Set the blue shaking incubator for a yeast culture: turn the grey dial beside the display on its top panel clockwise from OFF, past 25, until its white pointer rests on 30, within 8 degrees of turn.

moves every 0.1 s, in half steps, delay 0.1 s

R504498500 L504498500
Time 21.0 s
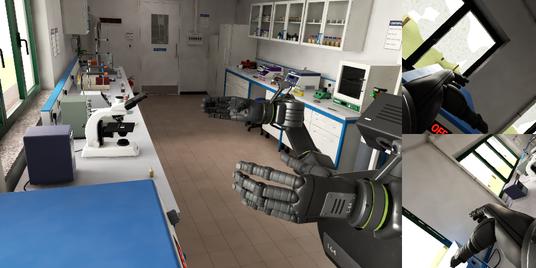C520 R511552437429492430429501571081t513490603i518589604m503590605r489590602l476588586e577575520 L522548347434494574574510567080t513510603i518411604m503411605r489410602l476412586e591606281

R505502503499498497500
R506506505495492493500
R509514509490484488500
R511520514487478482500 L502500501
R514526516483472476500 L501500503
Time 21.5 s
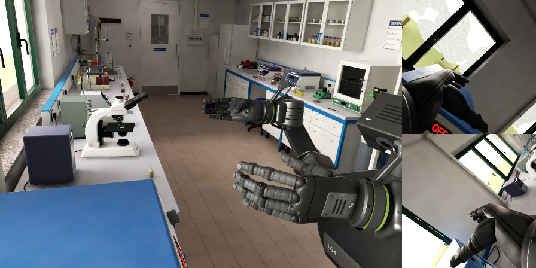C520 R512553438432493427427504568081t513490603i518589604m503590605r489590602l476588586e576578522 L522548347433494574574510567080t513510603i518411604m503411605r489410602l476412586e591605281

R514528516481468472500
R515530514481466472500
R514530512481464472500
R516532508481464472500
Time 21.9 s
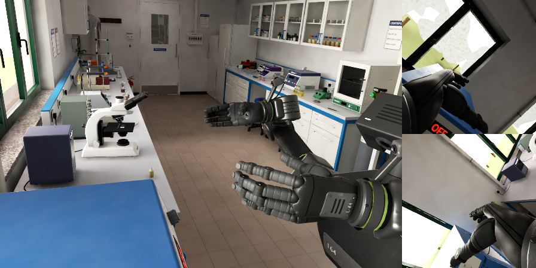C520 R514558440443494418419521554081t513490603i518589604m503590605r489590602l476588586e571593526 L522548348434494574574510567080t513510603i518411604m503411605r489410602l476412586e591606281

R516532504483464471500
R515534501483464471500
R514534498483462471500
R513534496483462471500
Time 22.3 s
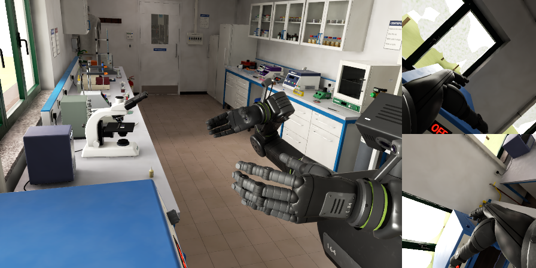C520 R517563441460493409415539535081t513490603i518589604m503590605r489590602l476588586e563609525 L522548348433494574574510567080t513510603i518411604m503411605r489410602l476412586e591606281

R513534493485462472500
R511536488487462473500e488552487
R510538480487462473500e496546491
R507542470488462471500
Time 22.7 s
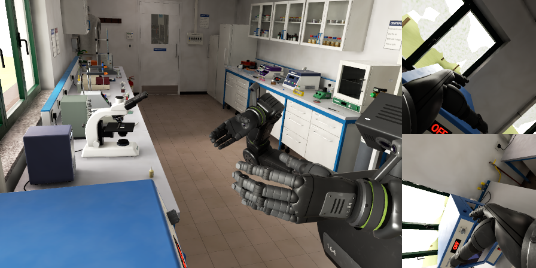C520 R519569440478489403417555512081t513490603i518589604m503590605r489590602l476588586e558621522 L522548348433494574574510567080t513510603i518411604m503411605r489410602l476412586e591605281

R506544458490460472500
R501548437497462476500
R496552411506464480500
R489550398514478489500
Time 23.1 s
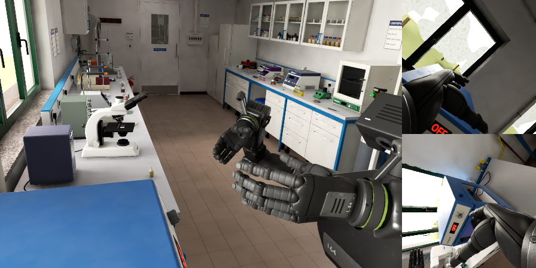C520 R520576433498485401426567491081t513490603i518589604m503590605r489590602l476588586e557626521 L522548348433494574574510567080t513510603i518411604m503411605r489410602l476412586e591605281

R484542400521494499500e577262521
R480534411527510509500e581232487
R479526418530518515500e565240443
R483520419535522520500
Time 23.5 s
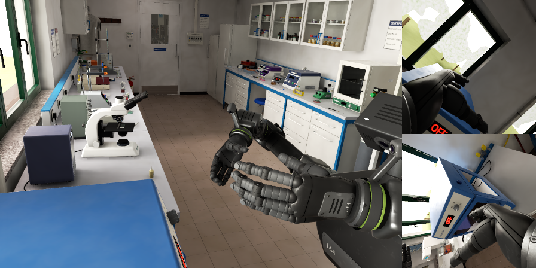C520 R517583418505493400429570492081t513490603i518589604m503590605r489590602l476588586e567596525 L522548348433494574574510567080t513510603i518411604m503411605r489410602l476412586e591605281

R484516427535526520500
R485512436535530520500t500503501i500497501m500497500r500497500l500498501e578296347
R487512446534532522500t500507502m500498500e574336342
R492510453534532522500t500519504i500491503m500495501r500495500l500496502e536392372
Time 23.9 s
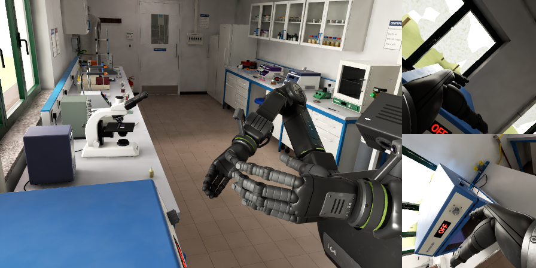C520 R513586406491512401423562514081t513490603i518589604m503589605r489589602l476587586e576558508 L522548347433494574574510567080t513510603i518411604m503411605r489410602l476412586e591606281

R491508460532532521500t500503500i500497500m500496500l500498501e489442411
R489504465529532522500t500507501i500496501m500497500r500495500l500496502e449474442
R486502470528534524500t501518500i500490501m500494500r500496500e423492454
R485502472528534524500t500499499i500498500m500497500r500495500l500501500e404502455
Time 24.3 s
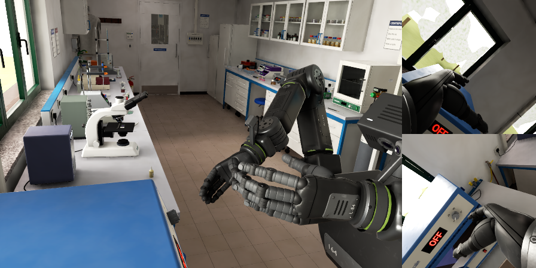C520 R511589399472528408422548539071t513500606i518582606m503584605r490584602l476584588e579545491 L522548347433494574574510567080t513510603i518411604m503411605r489410602l476412586e591605281

R489502474527534523500t500495498i500500499m500496500r500496500l500497501e387516453
R491502473527534523500t500491498i500503499m500496500r500495500l500494503e365532449
R493502478523534521500t500498499i500499499m500495500r500496500e352552447
R495500488517526515500t500502500m500495500e379552456
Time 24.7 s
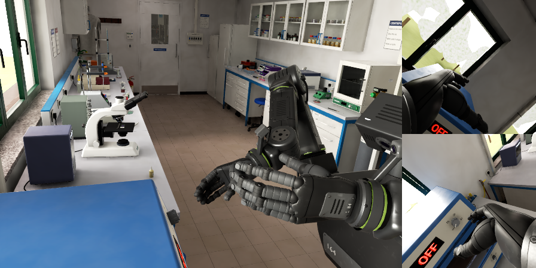C520 R508590395451537421426531560065t513502605i518579606m503579606r490578602l476580590e562546484 L522548347433494574574510567080t513510603i518411604m503411605r489410602l476412586e591605281

Rt500502500i500497500m500497500e423538474
Rt500504500i500499500m500499500
Rt501518499i500491500m500496499
Rt500504500i500498500m500498500
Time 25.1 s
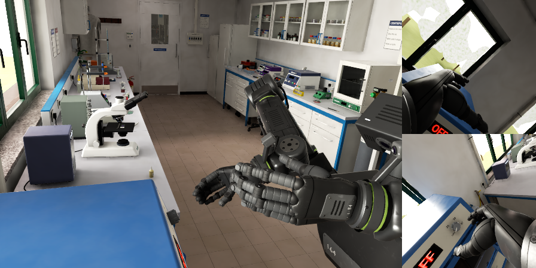C520 R506590393440540430432521570059t513504605i518576606m503575606r490576602l476577591e547552479 L522549347433494574574510567080t513510603i518411604m503411605r489410602l476412586e591605281

Rt500496500m500501500
hold
hold
R502500501490508488500t500501500i500498500m500498500r500497500l500498500
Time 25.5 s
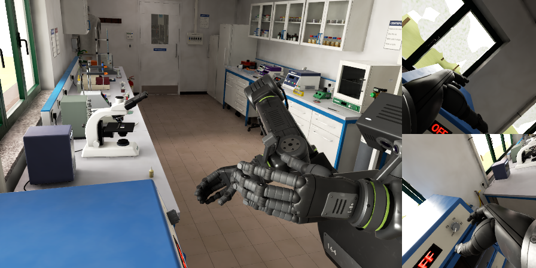C520 R507590393440539430432521570056t513506605i518574606m503574605r490576602l476577591e547552479 L522548347433494574574510567080t513510603i518411604m503411605r489410602l476412586e591605281

R503500504478516473500t500505500i500498500m500498500r500494500l500495500e503498499
R503500504459528452500t500501500i500499500r500498500l500497500e511494501
R503498504445536436500t500503500i500496500m500495500r500495500l500495500e517492506
R504498502434542423500t500503500m500495500r500496500e517494511
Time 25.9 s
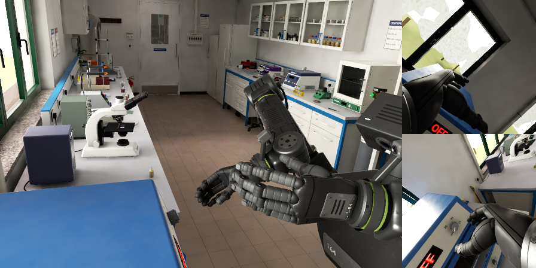C520 R506590393440539430440535572053t513508605i518572606m503573605r490572602l477572591e547552479 L522548347433494574574510567080t513510603i518411604m503411605r489410602l476412586e591605281

R504498502428546416500i500496500m500495500r500495500l500496500
R502498501428546416500t500503500i500496500m500496500
R499498502433546421500i500499500m500499500
R496502500445544440500t500511498i500494499m500497499
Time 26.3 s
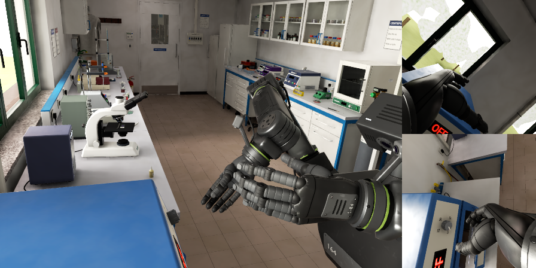C520 R507590393440539430483579559045t513510605i518568606m503567605r490567602l477568591e548552481 L522548347433494574574510567080t513510603i518411604m503411605r489410602l476412586e591605281

R490506497457542460500t500501500i500499500m500499500
R482510491469542477500t500510498i500493499m500496499
R478514486474540485500t500497500i500501500m500499500r500499500l500499500
R470516485476542485500i500501500e484500474
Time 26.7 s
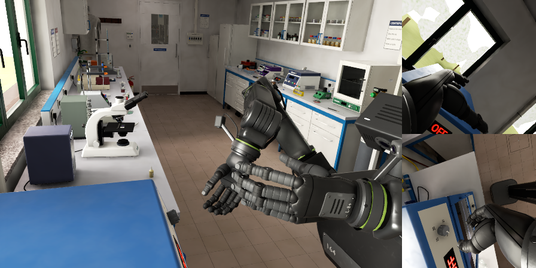C520 R504591393434538435518592535036t513516604i518564605m504565605r490567602l477568591e546555483 L522548348433494574574510567080t513510603i518411604m503411605r489410602l476412586e591605281

R463518484478540486500t500497501i500501501r500497500l500498500e473508473
R458520485478540486500i500499500m500499500e470514471
R456522484480536487500t500502500i500497500m500498500l500496500e462522474
R458520485484528492500t500503499m500499500r500497500e457530478
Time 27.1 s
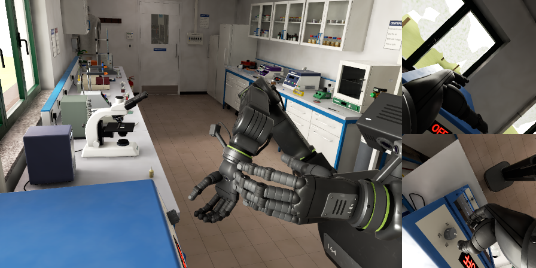C520 R498594390424536447532593517037t513515604i518564606m504564605r490564602l477566591e543555479 L522548347433494574574510567080t513510603i518411604m503411605r489410602l476412586e591605281

R462518487491518495500t500510498i500494499m500498500r500494500l500494500e455534482
R469514491t500504500i500496500m500496500r500495500l500495500e462532487
R476510494t500504501i500495500m500493500r500495500l500494500e471528490
R486506497i500496500m500491500r500495500l500495500e480520494
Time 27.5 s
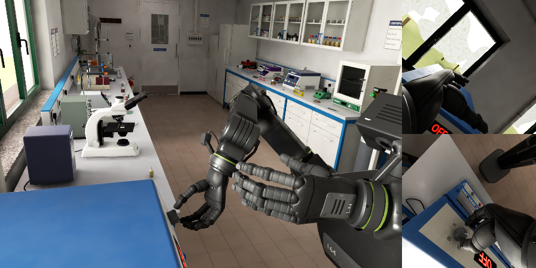C520 R491597388419536454538592507026t513522603i518559605m504561605r490559602l477560591e537560475 L522548347433494574574510567080t513510603i518411604m503411605r489410602l476412586e591605281

R491504500t500497500i500495500m500496500r500495500l500496500
Rt500497500i500496500m500496500r500496500
R497500501t501511497i500497499m500500499r500496500l500497500
Rt502522494i500492497m500497498
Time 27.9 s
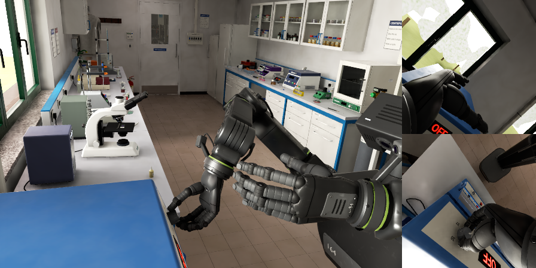C520 R489598387419536455538592506024t513518604i518554605m504555605r490554602l477555592e534562475 L522548347433494574574510567080t513510603i518411604m503411605r489410602l476412586e591605281

Rt502528491i499488496m500495498
Ri499487496m500494498
Ri499486495m500493498l500499500
R502502501494502499500
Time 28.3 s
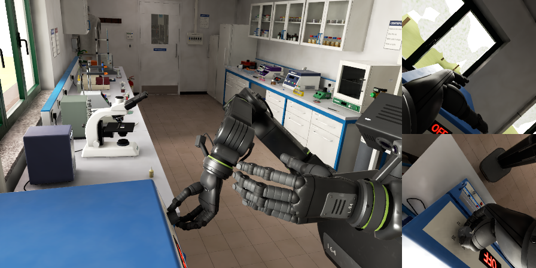C520 R489598387419536454537593506019t513523604i517555605m503555605r490551602l477553591e534562474 L522548347433494574574510567080t513510603i518411604m503411605r489410602l476412586e591605281

R502502501488504496500m501492497
R502502501479508494500
R503502499469512491500
R504504500462516487500
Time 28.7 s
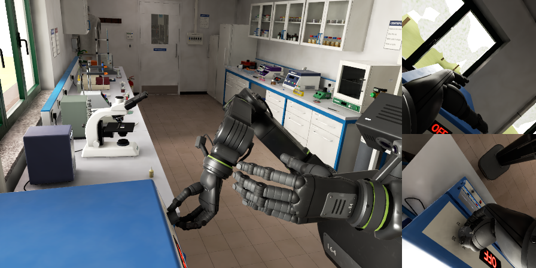C520 R489598387418535454539592501019t513523604i518554605m503555605r490551602l477552591e534563476 L522548347433494574574510567080t513510603i518411604m503411605r489410602l476412586e591605281

R504504500457518487500e493528535
R503504499455518486500
R503502499455518486500
R503502499455518486500
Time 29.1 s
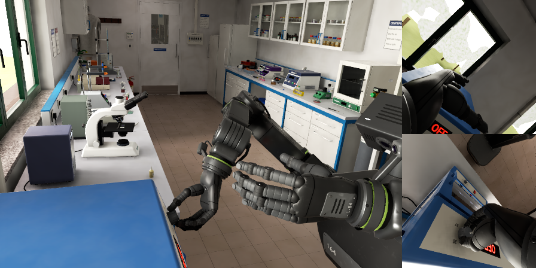C520 R489598387416530455543587477019t512522604i518554605m504555605r490551602l477552591e534566481 L522548347434494574574510567080t513510603i518411604m503411605r489410602l476412586e591605281

R503502499455518486500
R503502499457516487500
R504502497457516487500
R503502499457518487500
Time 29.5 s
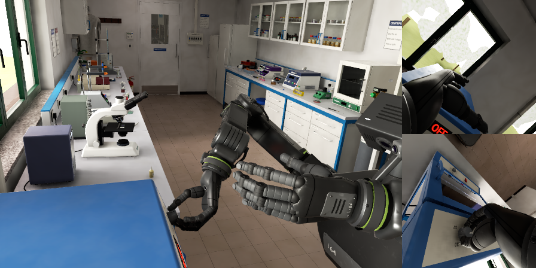C520 R489598387413526457546575452019t512523604i518554605m504555605r490551602l477552591e534570487 L522548347433494574574510567080t513510603i518411604m503411605r489410602l476412586e591605281

R503502499455518486500e499526524
R503502499455518486500
R504500497455518486500
R504500497457518487500
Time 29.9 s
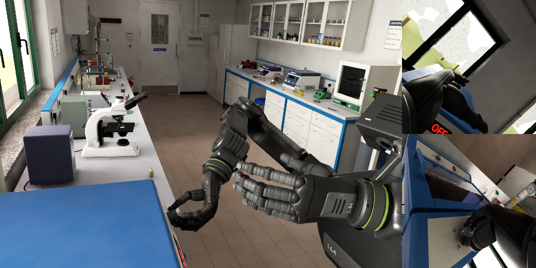C520 R489599387411522460545557431019t512523604i518554605m504555605r490551602l477552591e535573491 L522548347433494574574510567080t513510603i518411604m503411605r489410602l476412586e591606281

R504500497457518487500t504525491i499487496
R502500496456516489500
R502500496456516489500
R501500498456516489500
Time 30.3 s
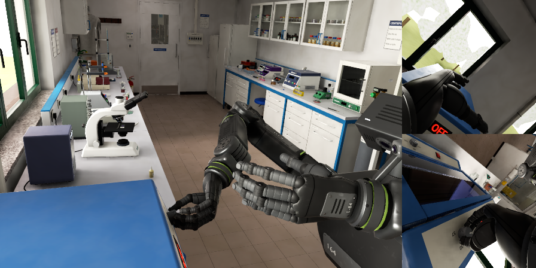C520 R489599387409520464540536416019t512523604i517554605m504555605r490551602l477552591e534578494 L522548347433494574574510567080t513510603i518411604m503411605r489410602l476412586e591606281

R501500498461516489500
R501498498467514490500
R501498498474510494500
R501498498484506496500t502513496i500493498m500496499
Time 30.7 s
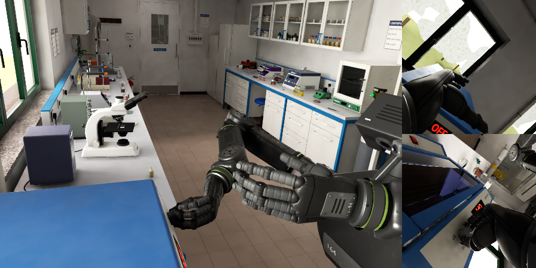C520 R490599387407518468534514407019t512523604i517554605m504555605r490551602l477552591e531586495 L522548347433494574574510567080t513510603i518411604m503411605r489410602l476412586e591605281

Rt499500500i500499500m500500501
Rt500499500i500501500m500501500r500501500l500501500
Rt500499500i500502500m500502500r500502500l500502500
Rt500499500i500502500m500502500r500503500l500503500
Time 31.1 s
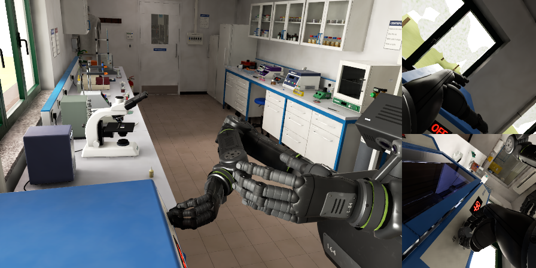C520 R490599387406518469532506406022t512521605i518555605m503556605r490551602l477552591e530589495 L522548347433494574574510567080t513510603i518411604m503411605r489410602l476412586e591606281

Rt500498500i500503500m500503500r500504500l500504500
Rt500493500i500507500m500506500r500510500l500510500
Ri500506500r500510500l500510500
Rt500497500
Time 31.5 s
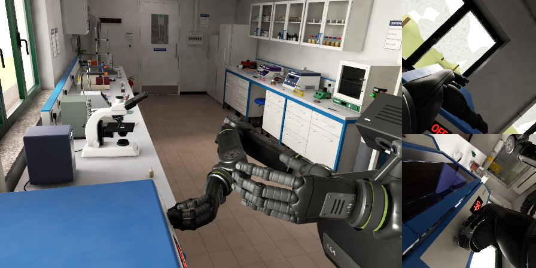C520 R489599386406518470532507405029t512518605i518559605m503559605r490556602l477558592e530589495 L522548347433494574574510567080t513510603i518411604m503411605r489410602l476412586e591606281

hold
R503500504504500502500t500498500i500503500m500503500r500503500l500504500
R503500504512496504500t500498500r500503500
R503500504523490507500
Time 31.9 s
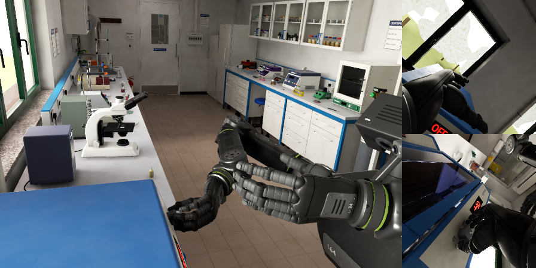C520 R489599386406517470532507406037t512514605i518564605m503563605r490564602l477565592e530589495 L522548347433494574574510567080t513510603i518411604m503411605r489410602l476412586e591605281

R503498504533486510500
R503498504541482512500
R503498504545482514500
R504498502547480513500
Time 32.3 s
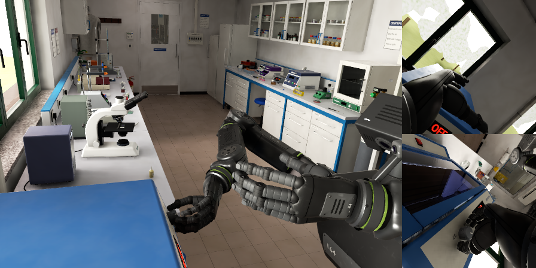C520 R489599387408518466537523410040t512513605i518566605m503566605r490566602l477568592e532583495 L522548347433494574574510567080t513510603i518411604m503411605r489410602l476412586e591605281

R501496503547482513500e516446477
R501496503547482513500
R501498503547480513500
R503498504547480513500
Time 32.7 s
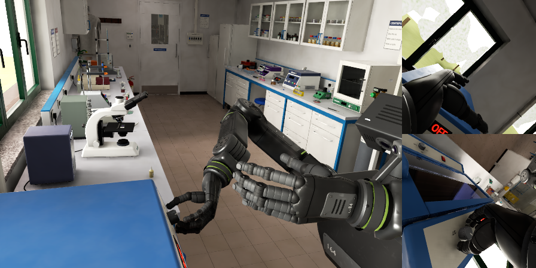C520 R489599387410520462543548424040t512513605i518566605m503566605r490566602l477568592e535574492 L522548347433494574574510567080t513510603i518411604m503411605r489410602l476412586e591605281

R504498502547480513500
R504496502546480515500
R502496501546480515500
R501496503546480515500
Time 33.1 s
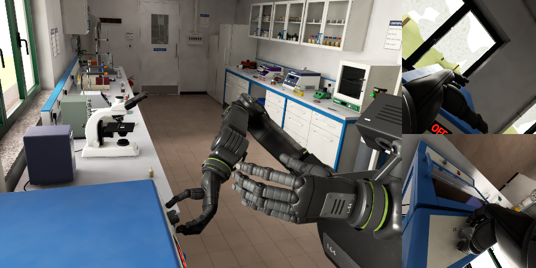C520 R489599387413524458546569444040t512513605i518566605m503566605r490566602l477568592e536569488 L522548347433494574574510567080t513510603i518411604m503411605r489410602l476412586e591605281

R501496503547482513500e493482465
R503498504547482513500t500503500i500499500m500499500r500497500l500497500
R501498503547482513500t501512498i500494499m500497499
R501496503545482514500t500505500i500495500m500495500r500495500l500495500
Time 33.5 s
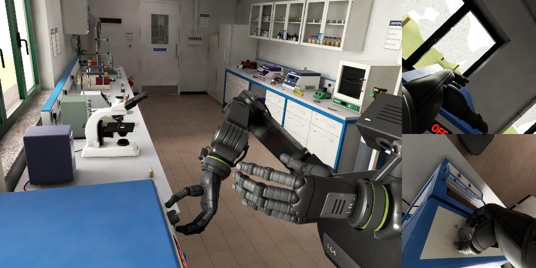C520 R489598387415529455545584469040t512513605i518566605m503565605r490566602l477567592e535566483 L522548347433494574574510567080t513510603i518411604m503411605r489410602l476412586e591605281

R502496501543482513500t501507499m500498500
R504496502538484513500t501511498i500495500m500497500r500495500l500495500e498486465
R504498502531486509500t502521494i500489498m500494499r500495500l500495500e490498470
R504498502523492507500t502524492i500488497m500493498
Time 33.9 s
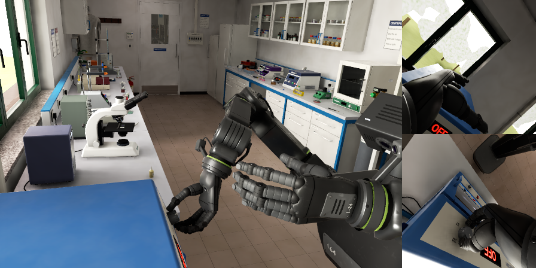C520 R489598387418534454540591495028t514521604i518560605m503562605r490561602l477562592e536562477 L522548347433494574574510567080t513510603i518411604m503411605r489410602l476412586e591605281

Rt501524491i499489497m500493498r500497500l500497500
Rt501524491m500495499r500496500l500496500
Ri499490497
R504502500
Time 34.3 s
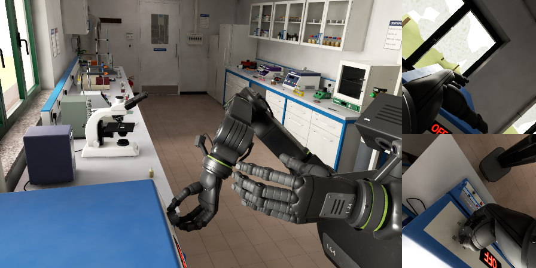C520 R489598388418536455537593506019t515524604i517555604m503556604r490556602l477557592e535562475 L522548347433494574574510567080t513510603i518411604m503411605r489410602l476412586e591605281

hold
hold
hold
R504502500492502498500
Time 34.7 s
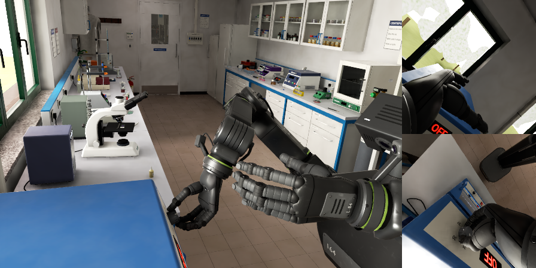C520 R489598388418536455537593506019t515524604i517555604m503556604r490554602l477555592e535562474 L522548347433494574574510567080t513510603i518411604m503411605r489410602l476412586e591605281

R504504500483506494500e491516513
R504504500473510491500
R504504500465514489500
R504504500459516488500
